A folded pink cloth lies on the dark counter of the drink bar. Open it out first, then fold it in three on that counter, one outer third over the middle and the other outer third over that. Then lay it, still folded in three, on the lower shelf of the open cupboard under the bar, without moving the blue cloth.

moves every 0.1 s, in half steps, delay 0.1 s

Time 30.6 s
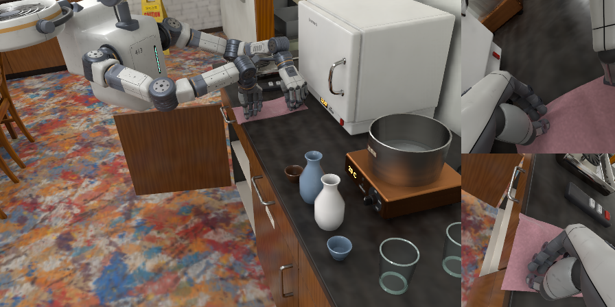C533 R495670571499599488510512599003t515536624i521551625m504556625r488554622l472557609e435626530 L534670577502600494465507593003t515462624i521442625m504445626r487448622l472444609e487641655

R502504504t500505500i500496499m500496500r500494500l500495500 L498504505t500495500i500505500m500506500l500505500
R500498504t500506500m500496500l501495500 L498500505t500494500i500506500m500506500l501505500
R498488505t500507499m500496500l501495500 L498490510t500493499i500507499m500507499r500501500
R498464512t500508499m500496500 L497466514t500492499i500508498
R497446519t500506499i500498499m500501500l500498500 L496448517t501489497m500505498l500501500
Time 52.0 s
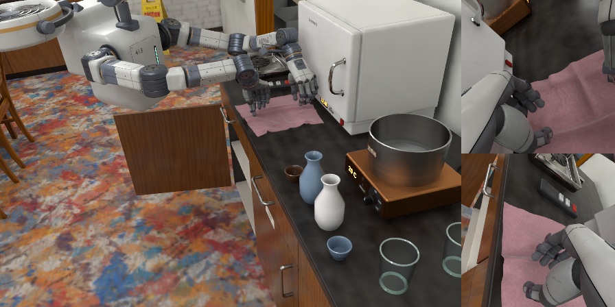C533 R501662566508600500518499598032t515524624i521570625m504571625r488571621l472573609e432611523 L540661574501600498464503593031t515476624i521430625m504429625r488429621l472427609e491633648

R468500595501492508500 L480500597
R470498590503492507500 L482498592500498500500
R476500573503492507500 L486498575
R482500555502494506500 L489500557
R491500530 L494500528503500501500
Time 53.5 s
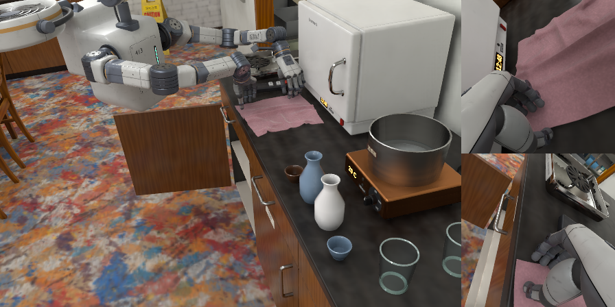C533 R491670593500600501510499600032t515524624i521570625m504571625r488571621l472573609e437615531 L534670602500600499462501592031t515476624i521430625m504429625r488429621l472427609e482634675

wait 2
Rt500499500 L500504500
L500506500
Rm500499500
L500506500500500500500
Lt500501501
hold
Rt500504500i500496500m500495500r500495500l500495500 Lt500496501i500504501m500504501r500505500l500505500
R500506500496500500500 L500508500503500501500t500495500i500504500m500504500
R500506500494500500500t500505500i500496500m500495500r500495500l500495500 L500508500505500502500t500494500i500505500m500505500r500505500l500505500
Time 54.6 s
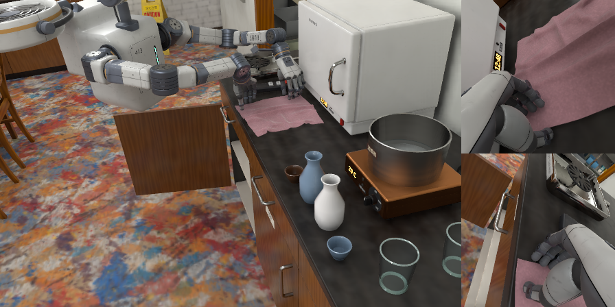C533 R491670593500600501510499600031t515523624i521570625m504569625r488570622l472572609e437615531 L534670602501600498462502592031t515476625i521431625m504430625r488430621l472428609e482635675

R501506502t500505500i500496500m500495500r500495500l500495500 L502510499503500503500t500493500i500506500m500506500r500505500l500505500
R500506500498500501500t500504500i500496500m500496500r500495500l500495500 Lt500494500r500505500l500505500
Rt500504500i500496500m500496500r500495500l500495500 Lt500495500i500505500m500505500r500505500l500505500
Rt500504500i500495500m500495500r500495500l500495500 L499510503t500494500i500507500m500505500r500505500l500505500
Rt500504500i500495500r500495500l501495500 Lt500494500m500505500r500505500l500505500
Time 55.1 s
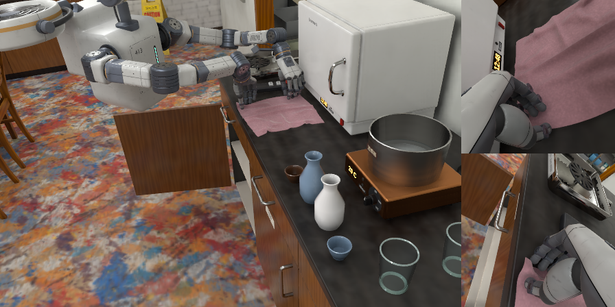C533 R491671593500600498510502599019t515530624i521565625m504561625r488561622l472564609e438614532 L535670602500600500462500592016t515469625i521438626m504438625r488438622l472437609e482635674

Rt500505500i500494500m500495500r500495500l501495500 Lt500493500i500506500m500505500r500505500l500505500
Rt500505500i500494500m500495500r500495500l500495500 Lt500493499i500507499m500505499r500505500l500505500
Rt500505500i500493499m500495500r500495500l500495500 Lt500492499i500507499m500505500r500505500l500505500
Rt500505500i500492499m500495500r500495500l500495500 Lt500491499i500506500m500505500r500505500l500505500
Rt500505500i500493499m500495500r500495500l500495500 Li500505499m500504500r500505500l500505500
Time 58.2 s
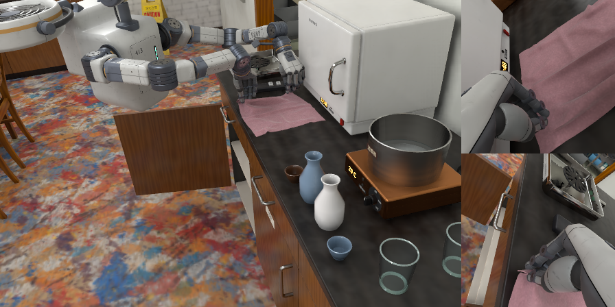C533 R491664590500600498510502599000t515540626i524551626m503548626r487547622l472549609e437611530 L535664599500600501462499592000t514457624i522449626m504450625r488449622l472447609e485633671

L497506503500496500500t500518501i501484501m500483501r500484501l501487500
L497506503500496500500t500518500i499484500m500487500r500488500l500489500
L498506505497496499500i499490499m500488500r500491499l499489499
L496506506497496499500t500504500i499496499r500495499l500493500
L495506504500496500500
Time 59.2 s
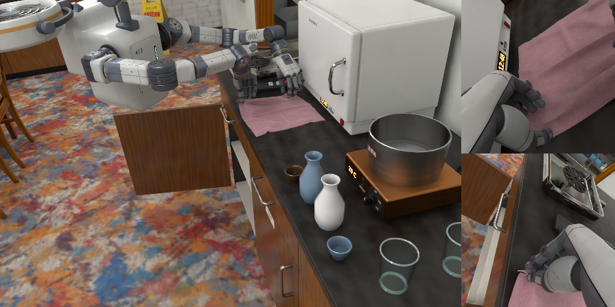C533 R491664590500600498510502599000t515540626i524551626m503548626r487547622l472549609e437611530 L533669602500600500456500590030t515476625i522431626m504430625r487430621l472428609e482634675

L500516500
L500510500
Lt501500500
Li499499500
hold
Lt501494500i500506500m500505500r500505500l500505500
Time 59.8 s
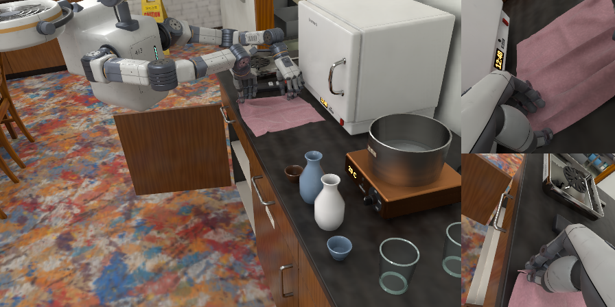C533 R491664590500600498510502599000t515540626i524551626m503548626r487547622l472549609e437611530 L533670601500600499455501590030t515476625i521431626m504431625r487430622l472428609e481635675

L500508500i500506500
L501508497t500494500i500506500m500505500r500505500l500505500
L502508495t500494500i500506500m500505500r500505500l500505500
L502508495t500495500i500506500m500505500r500505500l500505500
L502508495t500494500i500506500m500505500r500505500l500505500
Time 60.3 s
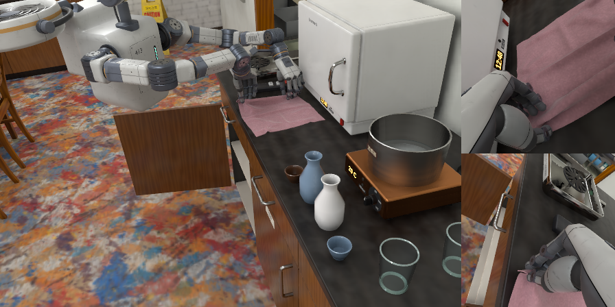C533 R491664590500600498510502599000t515540626i524551626m503548626r487547622l472549609e437611530 L534670601500600499455501590020t515472625i521437626m504436625r487435622l472433609e482635674

Lt500494500i500507500m500505500r500505500l500505500
L502508495t500493500i500507500m500505500r500505500l500506500
L502508495t500493499i500507499m500505500r500505500l500506500
L502510495t500493499i500507499m500505500r500505500l500506500
L500510496t500493499i500507498m500505500r500505500l500506500
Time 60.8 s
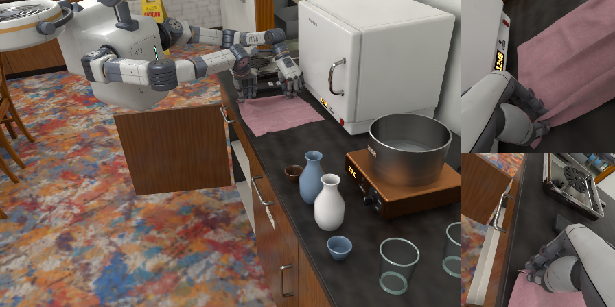C533 R491664590500600498510502599000t515540626i524551626m503548626r487547622l472549609e437611530 L534670600500600499455501590004t515465625i521447626m504444625r487443622l472442609e482635673

L500508496t501499500m500505500r500505500l500506500
Lm500506500r500505500l500505500
L499506498t501495499i499502500m500501500r500505500
L499498498t502487496i499505498m500501498
L500478496t502480493i499509496m500503497
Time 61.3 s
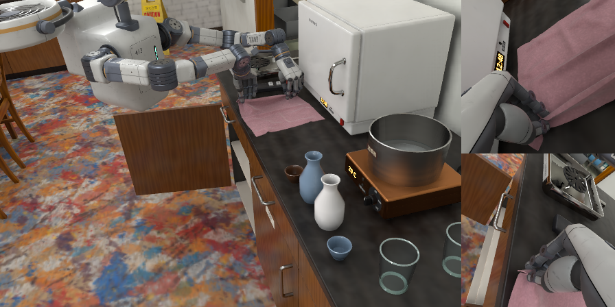C533 R491664590500600498510502599000t515540626i524551626m503548626r487547622l472549609e437611530 L535670599500600499455501590000t514464625i521450626m504450626r487451622l472450610e483636672

L501456493t503476491i499512495m500505497
R500500500 L500464496
hold
L500500500
hold
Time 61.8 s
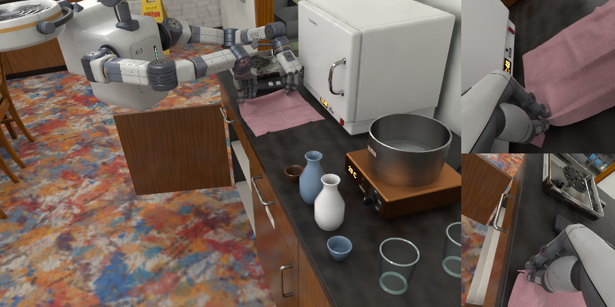C533 R491664590500600498510502599000t515540626i524551626m503548626r487547622l472549609e437611530 L535664598500600500456500590000t514462625i523451625m503451624r487453622l472451609e484634671

Lm501504498
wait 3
R504494488e499492498 L503496492499502498500
R507488475500498500500e496488495 L506492482501504497500
R512482460502498499500 L508488473503506497500
R515480453504496500500 L512486467502508495500
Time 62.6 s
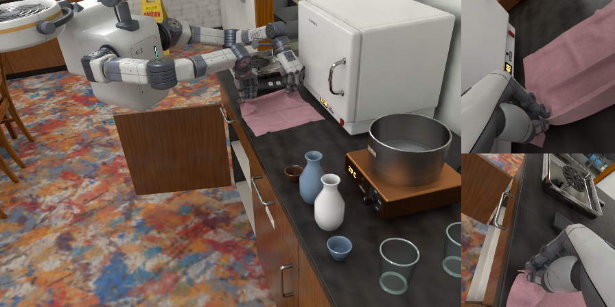C533 R492662586500600498509502600000t515540626i524551626m503548626r487547622l472549609e436609530 L536663595502600500457500591000t514462625i523451625m504451625r487453622l472451609e485634669

R515486448 L515490463501510493500
R515498446500496500500 L513500462501510493500
R515510446 L513508464501510493500
R514520451500498500500 L511516465501510493500
R512526460500498500500 L510522472500506496500
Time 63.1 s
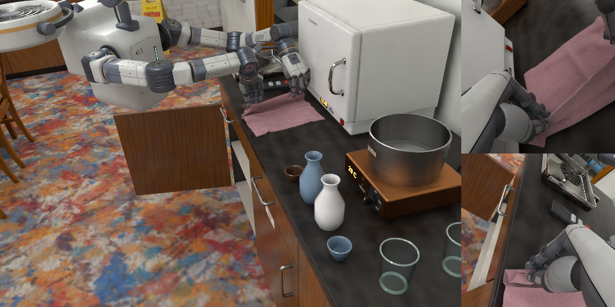C533 R497661572500600500506500600000t515540626i524551626m503548626r487548622l472549609e436611529 L539662585508600502466501594000t514462625i523451625m504451625r487453622l472451609e489634659

R509530470500498500500 L509524481500504496500
R506526478 L505522487501504497500
R503520486 L503518492
R501512493498500501500
hold
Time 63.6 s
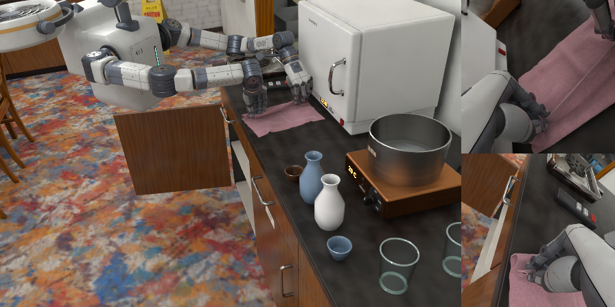C533 R499667566500600500505500600000t515540626i524551626m503548626r487548622l472549609e437615530 L541667581510599502470501595000t514462625i523451625m504451625r487453622l472451609e489636654

R499500498 L503500501
hold
hold
R497494508500500500500 L500496506
R492490518 L498492512
R489486526500498500500 L496488517
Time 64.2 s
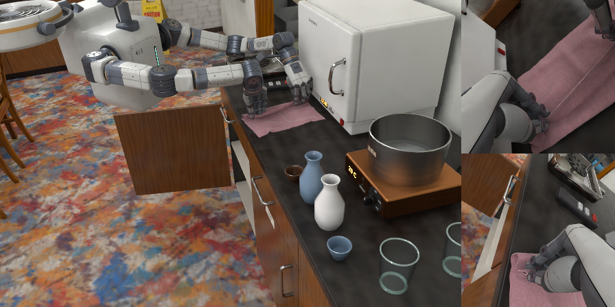C533 R499667566500600500504500600000t515540626i524551626m503548626r487548623l472549609e437615530 L541667581510599502470501595000t514462625i523451625m504451625r487453622l472451609e489637654

R487484527e500484494 L497488519500498500500
R491494519 L499494513
R493506509500500500500 L500502506
R497516499 L501510502500498500500
R500516494 L502510499
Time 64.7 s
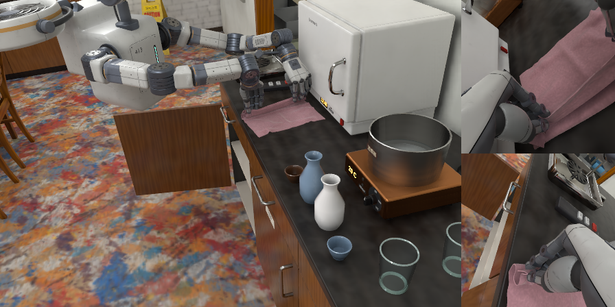C533 R496665572500600500503500600000t515540626i524551626m503548626r487548622l472549609e436613529 L540666584510599502469501595000t514462625i523451625m504451625r487453622l472451609e489636657

L502506499
R497504499 L503502501
hold
hold
hold
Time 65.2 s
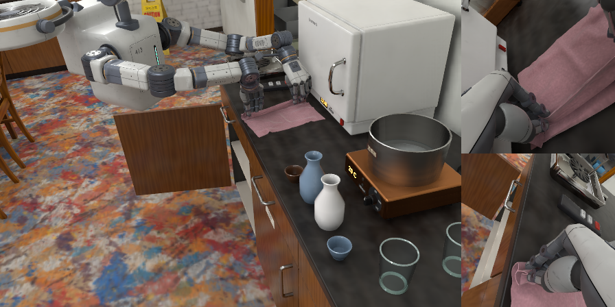C533 R496668571500600500503500600000t515540626i524551626m503548626r487548622l472549609e436615529 L540668584510599502468501595000t514462625i523451625m504451625r487453622l472451609e488636657

R500500496 L503500497i497510496
R501500491t502516494i496494497m501500498r500504500l499505501 L504500494t502486495i498503499m500498500r500495501l499495501
R504500488t500498498i497507500m500512500r500510500l499512501 L504498490t502502498i499490501m500487501r500487501l498486501
R504500483t500485499i498513500m501522501r500518499l499520501 L505498485t502513500i500483501m500483501r500479500l499480501
R507500480t502482499i499519499m501517499r501514499l501519499 L507498480t502517500i499482500m500486500l500479500
R509500475t501483500i499517499m501512499r501508499l501512499 L509498475i499485499m500489500l500486499
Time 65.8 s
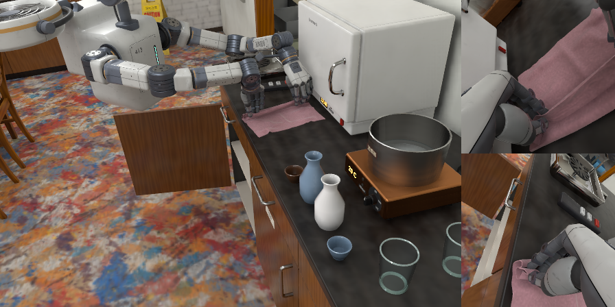C533 R497668568500600500503500600005t514538624i521555626m503559626r487558622l471560611e436615529 L541668581511599502468501595006t515463624i522443626m504440625r487441623l472440610e489636655

R508500473t500493500i499509500m501504499r500507500 L510498472t500506500i499494499m500495500r500495499l500493498
R509500470t500499500i500502500m500501500 L509498470t500501500l500496498
R509500470 L509500468l499497498
R509500470r500501500 L509500468
R509498470 L509500470
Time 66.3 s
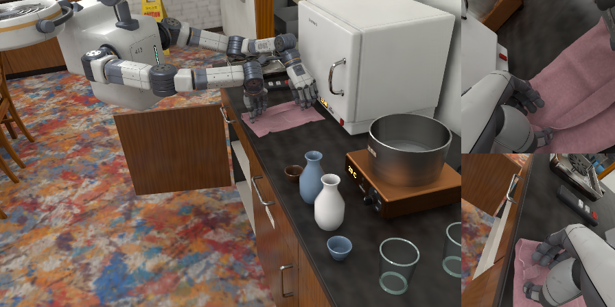C533 R499667561500600500503500600032t515523624i521571625m504570625r487570622l472572610e437615531 L543667574511599502468502595031t515477624i521430625m504431625r487430621l475426608e490636647

R512498471 L511498469l498500500
R511498469500502500500 L511498469499500503500l497500500
R511496469499504498500 L509496468498498505500l497501500
R513492469498512494500 L506490467498496505500l496501501
R514488466497520493500 L506484467497494508500l496502501
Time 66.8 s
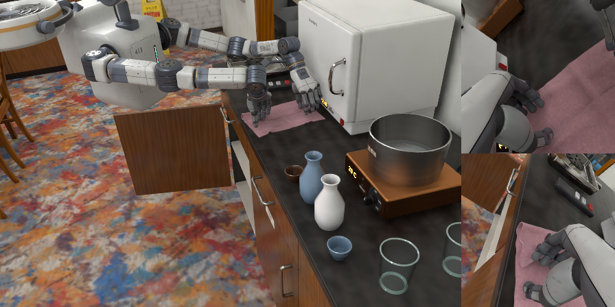C533 R502667552501600500504500600032t515523624i521570625m504570625r487570622l472572610e441615539 L544667565510600502469502595031t515477624i521430625m504431625r487430621l475426608e491634638

R513484464498526490500 L503482466498492512500l496501501
R513482469500528489500 L502480469496492512500l496499501
R511484474501524491500 L501482476498494510500l496498501
R509488481500516494500 L501486482497494508500
R505494491500508496500 L502494488l497499500
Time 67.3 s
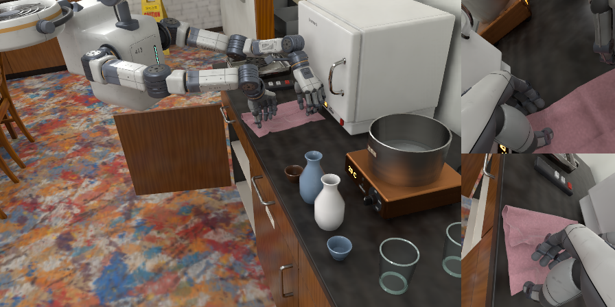C533 R506663544509600498526500596032t515523624i521570625m504570625r487570622l472572610e433613525 L544662557502600500463501593031t515477624i521430625m504431625r487430621l472428609e491629628

Re495492493 Ll497499500e501496493
hold
L501498502
Ll498499500
hold
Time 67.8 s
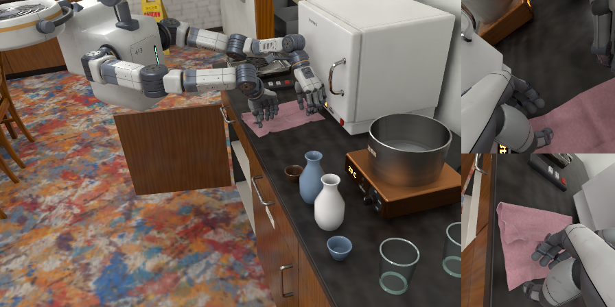C533 R507662543510599498530499595032t515523624i521570625m504570625r487570622l472572610e432612523 L544662555501600499462501592031t515477624i521430625m504431625r487430621l470427610e491628626

Ll499500500
R501504502498496496500 L503502503501500502500
R502510504499490492500 L504508505500502500500l499501500
R502516504499484487500 L505516507500502500500l499501500
R502522506498480486500 L506522510501502502500
R501524508498478486500 L506524510
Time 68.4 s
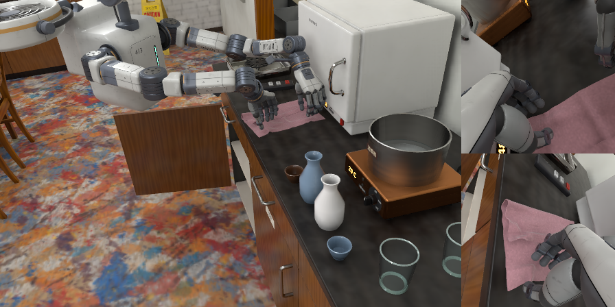C533 R507664543518598498521498598032t515523624i521570625m504570625r487570622l472572610e432613522 L544663556501600500464501593031t515477624i521430625m504431625r487430621l472428610e491628626

R503522507497482488500 L506526510501502502500l499500500
R502522504499488492500 L506526510
R501522502 L506526508500498504500l498500499
R500520500 L505522507
R502514499500500500500 L505518507
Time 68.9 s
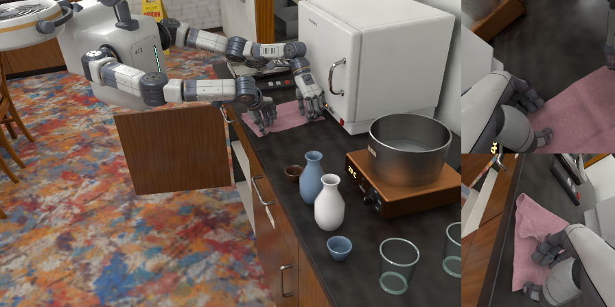C533 R507670545526597500509497600032t515523624i521570625m504570625r487570622l472572610e431618522 L545669557502600500466501594031t515477624i521430625m504431625r487430621l474429609e491630627

R502510499 L507514506l496499500
hold
Li501500500m500499500l495499500
hold
R502508499t500505500i500496500m500495500r500495500l501495500 L505512507t500495500i500505500m500504500r500504500l495505501
R503508501496500502500 L502510506503498501500l497505501
R503510503m500495500r500495500l500494500 L500510506r500504500l498506501
